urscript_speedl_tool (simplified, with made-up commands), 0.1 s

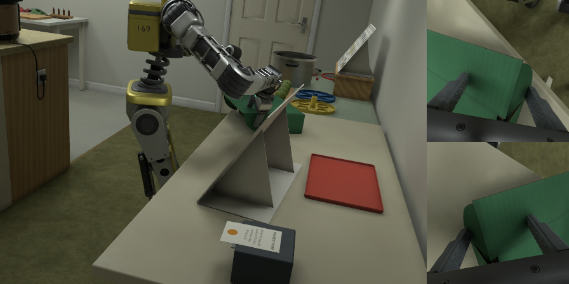R 201 473 1583, -14 84 52, -25 -53 81, 86. L 144 473 1794, 14 84 -52, -19 53 82, 87. Base. Camera 542, 4 36 93, 100 -10 0

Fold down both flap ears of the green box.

right: speedl(in_tool([0.000, 0.000, 0.000, 0.00, 0.00, 0.00]), a=5)
right: rq_move(56)
left: speedl(in_tool([0.000, 0.000, 0.000, 0.00, 0.00, 0.00]), a=5)
left: rq_move(55)
set_base([0.000, 0.000, 0.00])
